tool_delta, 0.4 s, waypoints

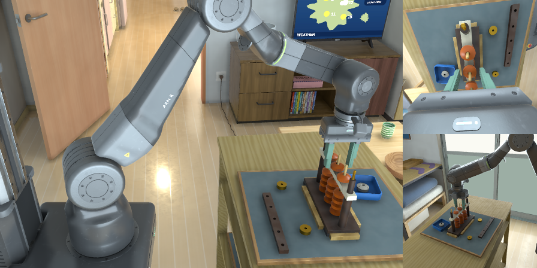R 349 573 835, 0 100 0, -100 0 -4, 46. Base. Camera 1534, 0 51 86, 100 0 0

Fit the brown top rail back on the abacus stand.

R508525433500500500500 B500500500
